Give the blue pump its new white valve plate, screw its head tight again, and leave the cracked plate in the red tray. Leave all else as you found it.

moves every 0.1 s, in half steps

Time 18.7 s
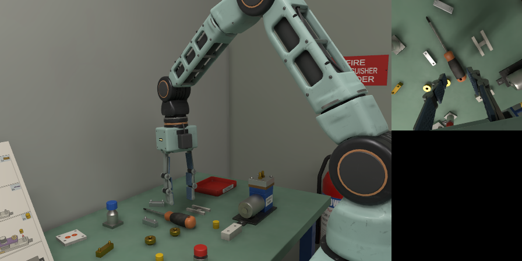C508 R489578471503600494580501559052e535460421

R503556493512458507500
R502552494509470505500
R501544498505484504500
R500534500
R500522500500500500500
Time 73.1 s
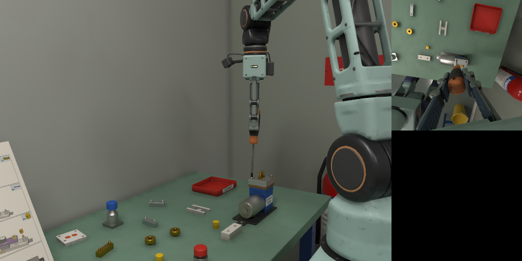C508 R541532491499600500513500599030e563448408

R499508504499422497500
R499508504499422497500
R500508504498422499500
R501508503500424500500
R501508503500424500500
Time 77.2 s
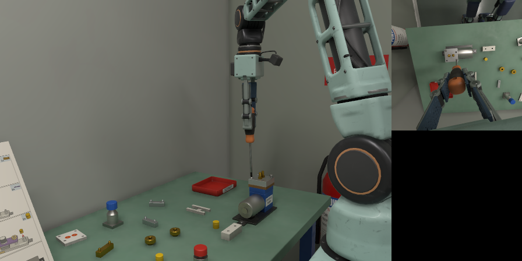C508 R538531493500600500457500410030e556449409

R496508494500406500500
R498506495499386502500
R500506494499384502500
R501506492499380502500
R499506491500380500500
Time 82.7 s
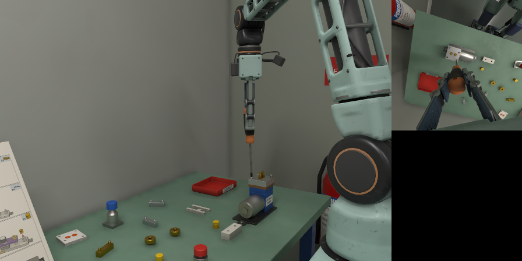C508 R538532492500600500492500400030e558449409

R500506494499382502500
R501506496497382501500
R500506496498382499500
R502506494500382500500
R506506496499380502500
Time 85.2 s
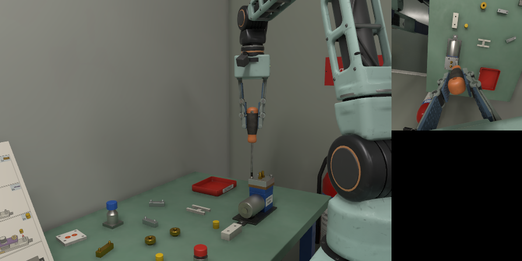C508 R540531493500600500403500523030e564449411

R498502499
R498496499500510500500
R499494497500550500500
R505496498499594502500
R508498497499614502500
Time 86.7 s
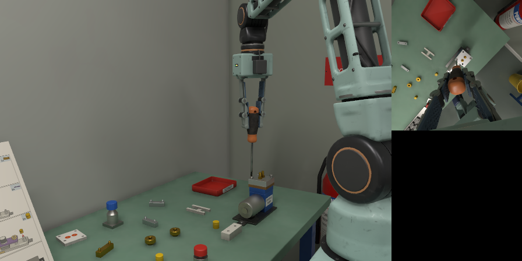C508 R539531490500600500595500531030e561448407

R493500502500616500500
R493500502500616500500
R496500505499616502500
R497500503502618501500
R498500506502618501500
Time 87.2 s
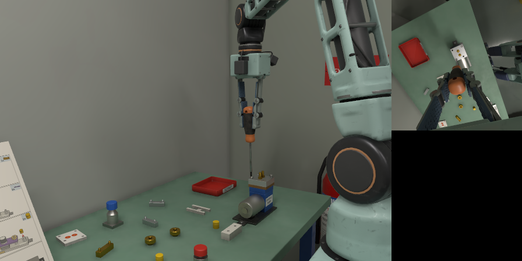C508 R538531491500600500570500429030e559448408

R497500507500616500500
R499500508500618500500
R502500507500618500500e499500504
R504500506500610500500
R504502506500570500500
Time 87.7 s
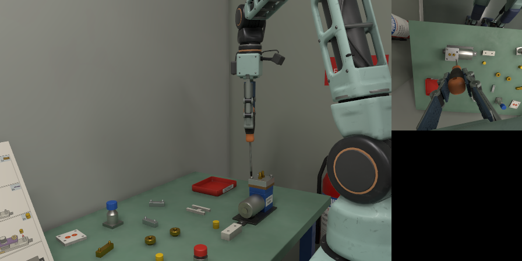C508 R538531493500600499465499406030e558449409

R499506502500518500500
R496506494503454499500
R497508492502404501500
R500506494499384502500
R500506496497382501500
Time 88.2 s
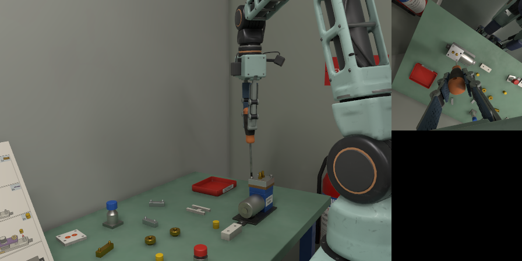C508 R538531492500600501518501402030e559448408

R498506495498382499500
R501506492500380500500
R504506495499380502500
R505506498497380501500
R503506499498378499500
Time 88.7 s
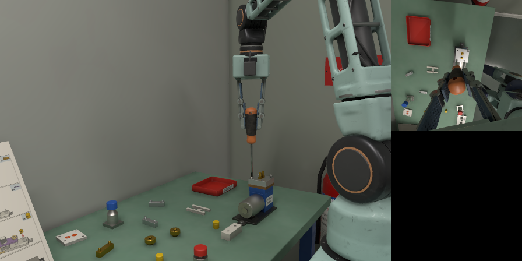C508 R539531491500600500596500473030e561448407

R504506500500382500500
R506506500499380502500
R505506504497380501500
R503506503500382500500
R501506503500382500500
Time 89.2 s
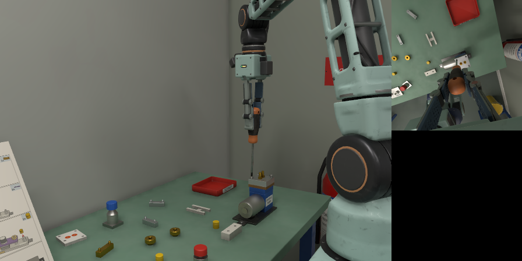C508 R540531491500600500558500582030e562448408

R499506504500380500500
R499506504500380500500
R500508504499380502500
R500508504499382502500
R497508507497380501500
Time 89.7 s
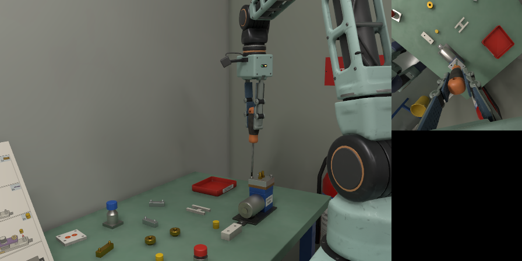C508 R541531492500600501452499587030e563448409

R493508506498380499500
R496508505499380502500
R494508504499388502500
R497508503499432502500
R497508501499474502500
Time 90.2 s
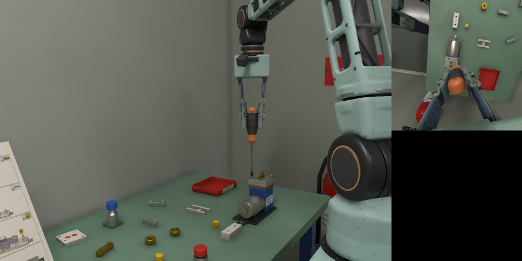C508 R540531493500600500402500520030e564449411

R499508502499494502500
hold
hold
R497502501
R497496501500508500500
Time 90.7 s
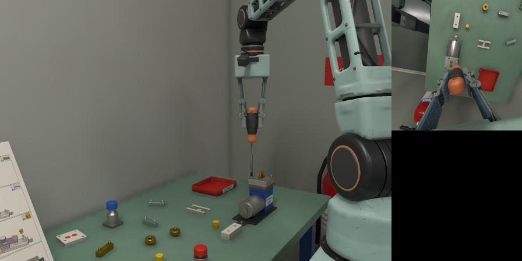C508 R540531494500600500402500520030e564449411

R500494500500550500500
R506496496501594503500
R505498493502612501500
R505498493500616500500
R502500494498618499500
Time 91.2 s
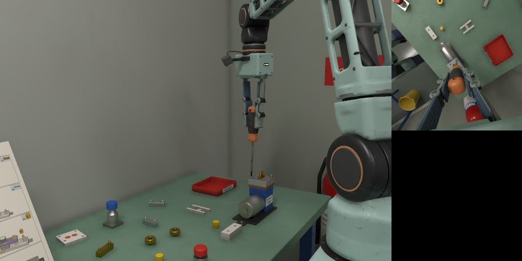C508 R540531492500600500455500589030e563448409

R501500492500618500500
R501500492500618500500
R498498493500616500500
R495500496498618499500
R494500493500616500500
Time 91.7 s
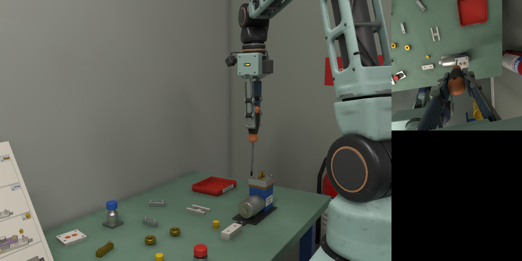C508 R540531491500600500561500580030e562448408

R495500496500618500500
R496500499499616502500
R496500500499616502500
R492500499500616500500
R493500502500618500500
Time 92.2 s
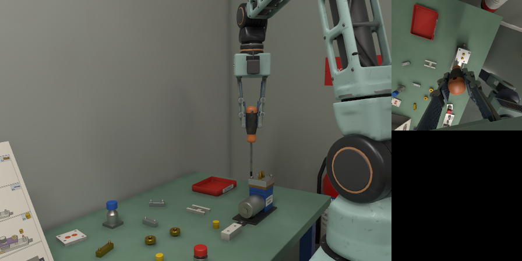C508 R538531490500600500598500481030e561448407

R494500504500618500500
R496500505500616500500
R495500507500616500500
R498500506502618501500
R500500504502618501500e501502503
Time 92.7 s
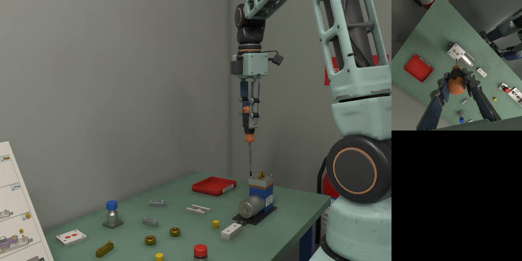C508 R537531492500600500527500404030e559448408

R502500507500616500500
R502500507500610500500
R500504504500568500500
R502506501500514500500
R499508497500454500500
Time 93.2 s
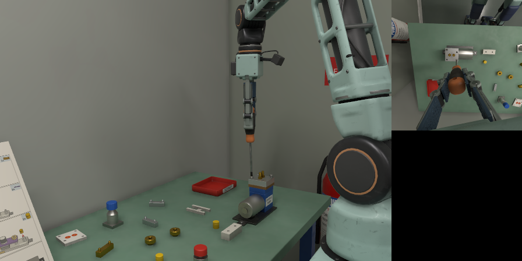C508 R538531493500600500472500404030e558449409

R496508494500406500500
R497506492500386500500
R500506494499382502500
R501506496497380501500
R500506494498380499500
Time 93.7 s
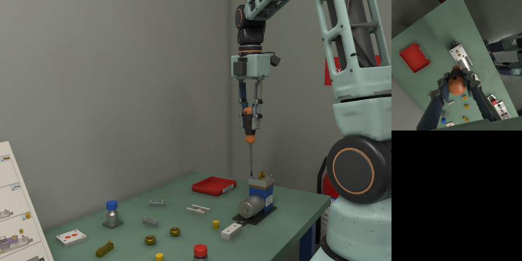C508 R538531491500600500570500429030e560448408

R502506494500380500500
R506506496499378502500
R506506500497382501500
R502506501498382499500
R504506500500380500500
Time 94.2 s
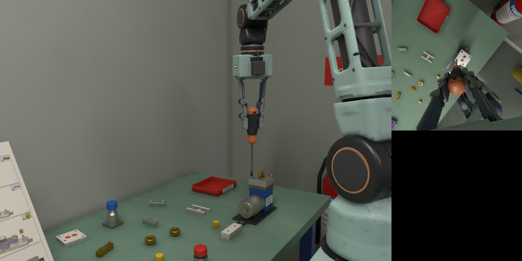C508 R539531490501600500595499532030e562448407

R506506502499380502500
R502506505497382501500
R500506506498380499500
R499506504500380500500
R500508504499378502500
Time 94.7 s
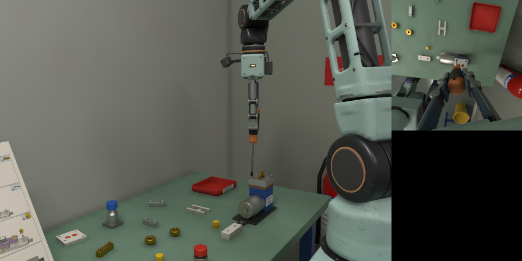C508 R540531492501600500512500599030e563448408

R499508504499380502500
R499508504499382502500
R498508506499380502500
R495508507497380501500
R492508505498380499500
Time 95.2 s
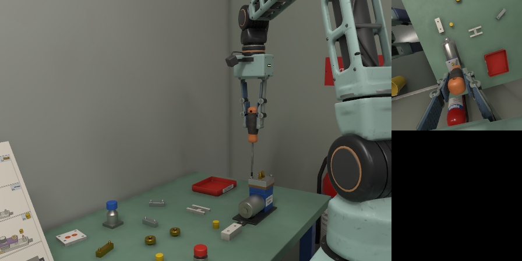C508 R540531493500600500416500555030e564449410

R492508503500388500500
R495508502499428502500
hold
hold
hold
R499502502499498502500
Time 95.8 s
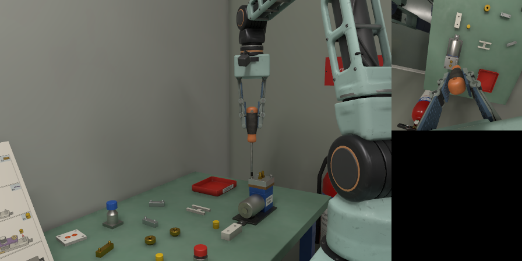C508 R539531494501600500401501515030e564449411

R499496502499506502500
R503494497501548503500
R504494495502594501500
R504496495500612500500
R503500497498618499500
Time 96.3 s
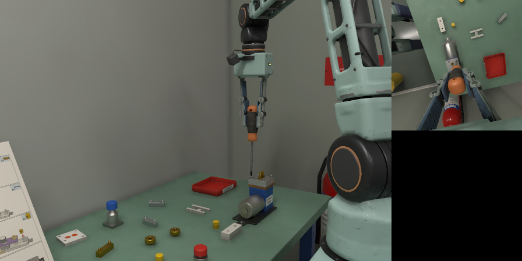C508 R540530493500600500419500558030e564449410

R504500491500618500500
R504500491500618500500
R501498492500616500500
R498500493500616500500
R497500492500616500500
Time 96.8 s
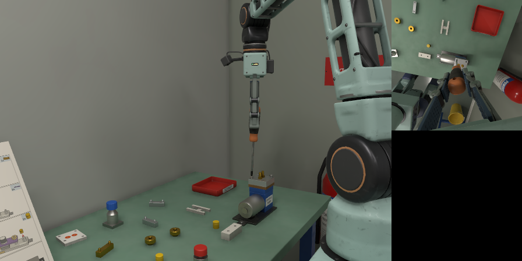C508 R541530491500600500527500596030e563448407

R494500493500618500500
R492500499498616499500
R493500497500618500500
R494500500500618500500
R496500500499616502500
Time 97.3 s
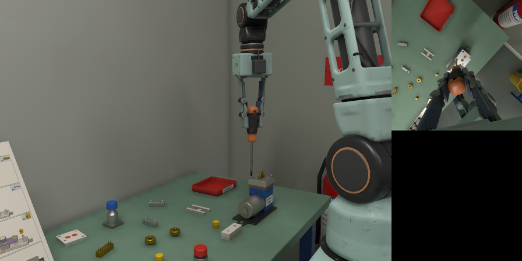C508 R539530490500600500598500518030e561448407

R494500504499616502500
R494500504500616500500
R494500504501616498500
R497500503502616501500
R498500506502618501500
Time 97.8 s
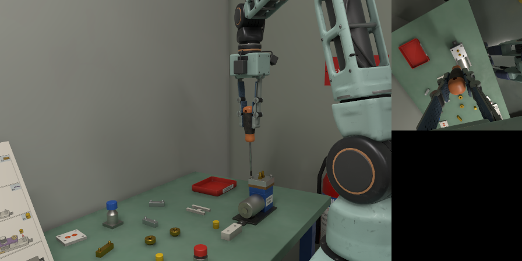C508 R537530491500600500560500420030e559448408

R499500508500616500500
R499500508500618500500e497502507
R502500507500608500500e500500504
R502502501502568501500
R499506502500516500500
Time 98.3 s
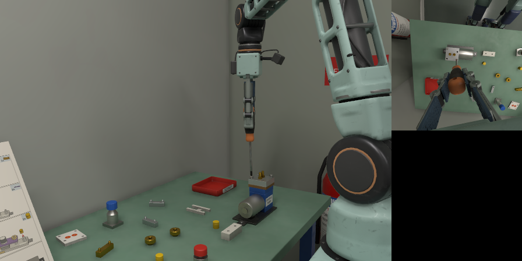C508 R538530493500600500473500404030e558449409

R499506497500454500500
R498508495500406500500
R497506492500386500500
R500506494499380502500
R501506496497380501500
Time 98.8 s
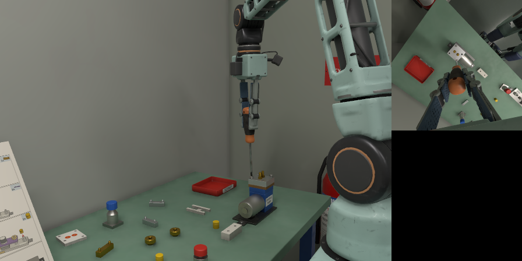C508 R537531491501600501536500407030e560448408

R505506493499380502500
R502506494500380500500
R506506496499380502500
R504506500498382499500
R504506501498380499500
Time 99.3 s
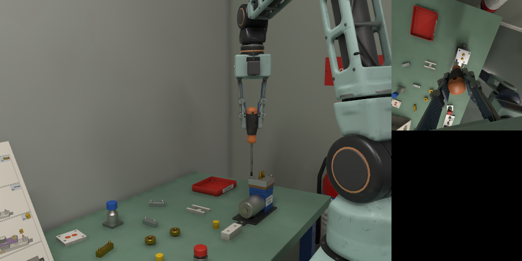C508 R539531490500600501600500503030e562448407

R503506503498380499500
R506506502499380502500
R505506504499378502500
R501506503500382500500
R500506504500380500500
